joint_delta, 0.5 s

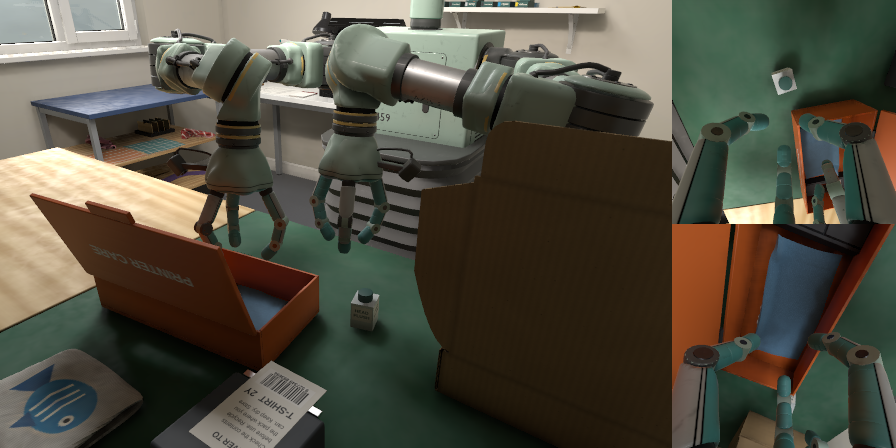R joints 94 17 -89 90 -127 107 43, 542 -34 113, 13 3 -99, -99 7 -12, 62, tips 0 -39 147, 34 20 146, -34 20 146. L joints 91 28 -80 115 -135 123 72, 450 90 129, 12 1 -99, 87 47 11, 41, tips 0 28 146, 25 -14 146, -25 -14 146. Torso joints 286. Camera 949 407 431, -75 -50 -43, -56 83 1

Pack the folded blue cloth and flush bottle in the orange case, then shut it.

R511349492411546518437501t500499500i501500500m499500500 L482614598705597574563501t500500500i500500500m500500500 T499
